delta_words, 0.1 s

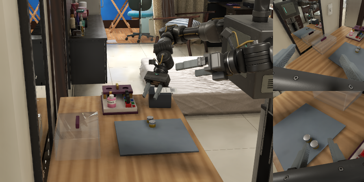R 68 621 1640, -37 61 -70, -89 0 46, 45. L 163 333 1102, -80 32 50, 59 38 71, 110. Base. Camera 1577, 0 34 94, 100 -1 0

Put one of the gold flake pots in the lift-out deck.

R right 13 down 1 near 17 ccw 4 L right 0 B500500500
